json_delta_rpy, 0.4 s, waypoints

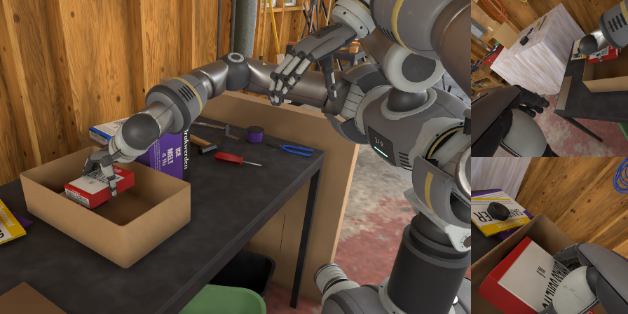R 845 -180 914, 13 -7 -99, 69 -71 14, 81, tips 12 -4 105, 18 92 103, 3 88 106, -10 90 102, -24 86 87. L 490 87 1205, 0 0 -100, -100 0 0, 81, tips 13 10 103, 18 -89 104, 3 -90 105, -11 -90 102, -24 -88 86. Camera 726 610 1366, -22 -87 -44, -97 22 6

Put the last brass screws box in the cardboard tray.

{"right": {"position": {"x": 0.6, "y": -0.3, "z": -75.0}, "rotation": {"roll": 0.0, "pitch": 0.0, "yaw": 0.4}, "grip": 0.83, "thumb": {"thumb_x": -0.6, "thumb_y": 38.2, "thumb_z": -0.9}, "index": {"index_x": -0.2, "index_y": -25.1, "index_z": 5.0}, "middle": {"middle_x": 0.1, "middle_y": -12.7, "middle_z": 0.4}, "ring": {"ring_x": 0.8, "ring_y": -6.7, "ring_z": 1.7}, "little": {"little_x": -0.5, "little_y": -0.6, "little_z": 0.3}}, "left": {"position": {"x": -0.1, "y": 0.1, "z": 0.1}}}
